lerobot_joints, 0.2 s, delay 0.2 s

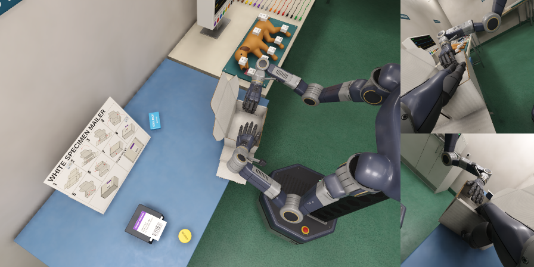R joints 15 46 -18 55 71 -104 -90, 519 -95 829, -4 35 -94, -20 92 35, 6, tips 16 37 123, 21 58 124, 4 57 124, -12 59 121, -28 66 109. L joints 41 30 -45 83 79 -90 -62, 449 93 816, -9 -38 -92, -22 91 -35, 28, tips 51 -105 74, 27 -143 97, 4 -154 102, -18 -145 97, -40 -123 85. Torso joints 517. Base. Camera 407 691 1923, 23 -42 -88, -88 -48 0
{"right_j1.pos": 15.3, "right_j2.pos": 46.0, "right_j3.pos": -17.5, "right_j4.pos": 54.6, "right_j5.pos": 71.4, "right_j6.pos": -104.3, "right_j7.pos": -90.1, "right_grip.pos": 6, "right_thumb_x.pos": 15.7, "right_thumb_y.pos": 37.1, "right_thumb_z.pos": 122.5, "right_index_x.pos": 21.0, "right_index_y.pos": 58.3, "right_index_z.pos": 124.4, "right_middle_x.pos": 4.2, "right_middle_y.pos": 57.5, "right_middle_z.pos": 123.8, "right_ring_x.pos": -12.2, "right_ring_y.pos": 58.7, "right_ring_z.pos": 121.3, "right_little_x.pos": -28.0, "right_little_y.pos": 65.6, "right_little_z.pos": 109.1, "left_j1.pos": 40.6, "left_j2.pos": 30.2, "left_j3.pos": -44.7, "left_j4.pos": 82.9, "left_j5.pos": 78.6, "left_j6.pos": -89.8, "left_j7.pos": -61.7, "left_grip.pos": 29, "left_thumb_x.pos": 50.6, "left_thumb_y.pos": -105.2, "left_thumb_z.pos": 74.2, "left_index_x.pos": 26.8, "left_index_y.pos": -143.1, "left_index_z.pos": 96.7, "left_middle_x.pos": 4.5, "left_middle_y.pos": -153.7, "left_middle_z.pos": 101.6, "left_ring_x.pos": -17.7, "left_ring_y.pos": -144.8, "left_ring_z.pos": 97.5, "left_little_x.pos": -40.1, "left_little_y.pos": -122.8, "left_little_z.pos": 85.2, "t1.pos": 516.8, "forward.pos": 0.0, "left.pos": 0.0, "turn_left.pos": 0.0}

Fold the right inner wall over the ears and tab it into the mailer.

{"right_j1.pos": 15.1, "right_j2.pos": 45.3, "right_j3.pos": -17.3, "right_j4.pos": 50.4, "right_j5.pos": 71.4, "right_j6.pos": -103.3, "right_j7.pos": -92.9, "right_grip.pos": 0, "right_thumb_x.pos": 15.9, "right_thumb_y.pos": 41.9, "right_thumb_z.pos": 121.5, "right_index_x.pos": 21.0, "right_index_y.pos": 54.3, "right_index_z.pos": 123.3, "right_middle_x.pos": 4.2, "right_middle_y.pos": 57.6, "right_middle_z.pos": 124.9, "right_ring_x.pos": -12.2, "right_ring_y.pos": 58.2, "right_ring_z.pos": 121.2, "right_little_x.pos": -27.4, "right_little_y.pos": 65.6, "right_little_z.pos": 109.1, "left_j1.pos": 40.4, "left_j2.pos": 30.1, "left_j3.pos": -44.7, "left_j4.pos": 82.7, "left_j5.pos": 78.7, "left_j6.pos": -89.5, "left_j7.pos": -61.9, "left_grip.pos": 29, "left_thumb_x.pos": 50.5, "left_thumb_y.pos": -104.6, "left_thumb_z.pos": 74.2, "left_index_x.pos": 26.7, "left_index_y.pos": -143.1, "left_index_z.pos": 96.6, "left_middle_x.pos": 4.5, "left_middle_y.pos": -153.7, "left_middle_z.pos": 101.6, "left_ring_x.pos": -17.9, "left_ring_y.pos": -144.4, "left_ring_z.pos": 97.7, "left_little_x.pos": -40.1, "left_little_y.pos": -122.0, "left_little_z.pos": 85.6, "t1.pos": 515.1, "forward.pos": 0.0, "left.pos": 0.0, "turn_left.pos": 0.0}
